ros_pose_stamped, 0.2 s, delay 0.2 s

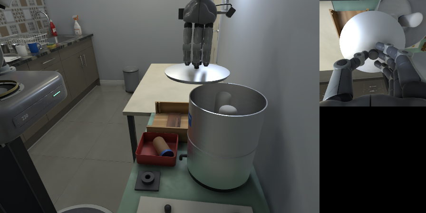R 568 289 364, -1 -7 -100, -10 -99 7, 25, tips 0 -23 176, 30 16 177, 0 25 179, -30 16 177. Base. Camera 537 -372 547, -14 86 -49, 99 13 -4
pose: {position: {x: 0.5677, y: 0.2893, z: 0.3639}, orientation: {x: 0.998, y: -0.049, z: -0.003, w: 0.035}}
gripper: {position: 0.0251}
thumb: {thumb_x: 0.0000, thumb_y: -0.0231, thumb_z: 0.1762}
index: {index_x: 0.0303, index_y: 0.0155, index_z: 0.1771}
middle: {middle_x: 0.0000, middle_y: 0.0253, middle_z: 0.1793}
ring: {ring_x: -0.0303, ring_y: 0.0160, ring_z: 0.1765}
base: {forward: 0.0000, left: 0.0000, turn_left: 0.000}

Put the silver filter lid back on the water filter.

pose: {position: {x: 0.6258, y: 0.2035, z: 0.3614}, orientation: {x: 0.998, y: -0.049, z: -0.002, w: 0.036}}
gripper: {position: 0.0102}
thumb: {thumb_x: 0.0000, thumb_y: -0.0170, thumb_z: 0.1742}
index: {index_x: 0.0303, index_y: 0.0154, index_z: 0.1772}
middle: {middle_x: 0.0000, middle_y: 0.0125, middle_z: 0.1753}
ring: {ring_x: -0.0303, ring_y: 0.0170, ring_z: 0.1765}
base: {forward: -0.0001, left: 0.0000, turn_left: 0.000}
